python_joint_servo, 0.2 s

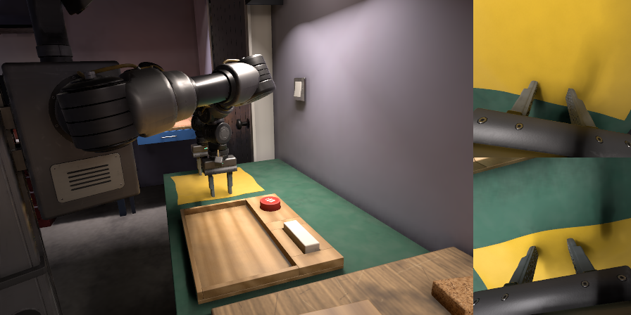R joints 97 -8 -111 89 -68 7 -63, 463 41 14, 0 0 -100, -94 33 0, 50. L joints 103 30 -126 96 -60 8 46, 544 274 14, 0 1 -100, -94 33 0, 50. Torso joints 724. Base. Camera -27 -756 393, 56 79 -27, 81 -59 -6
right.servo_j([1.690, -0.140, -1.945, 1.556, -1.181, 0.125, -1.107])
right.gripper.move(0.050)
left.servo_j([1.805, 0.525, -2.206, 1.681, -1.042, 0.143, 0.797])
left.gripper.move(0.050)
torso.move(0.724)
base.move(0.000, 0.000, 0.000)

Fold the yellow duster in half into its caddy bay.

right.servo_j([1.688, -0.140, -1.947, 1.553, -1.180, 0.125, -1.109])
right.gripper.move(0.040)
left.servo_j([1.801, 0.524, -2.207, 1.677, -1.040, 0.142, 0.795])
left.gripper.move(0.040)
